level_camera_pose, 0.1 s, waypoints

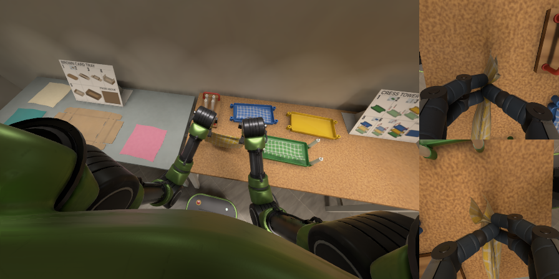R 181 670 352, 0 100 0, -26 0 -97, 0, tips 0 4 141, 12 11 144, -12 11 146. L -4 670 400, 0 100 0, 21 0 98, 0, tips 0 0 140, 12 -10 144, -12 -12 143. Base. Camera 846, 0 89 46, 100 0 0
R545667338500600500474500403000t500500500i500500500m500500500 L499668350500600500521500598000t500500500i500500500m500500500 B500500500

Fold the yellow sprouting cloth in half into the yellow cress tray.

R547659344500600500475500403000t500522484i500482492m500475487 L501659355500600499523501597000t500482487i500518491m500516492
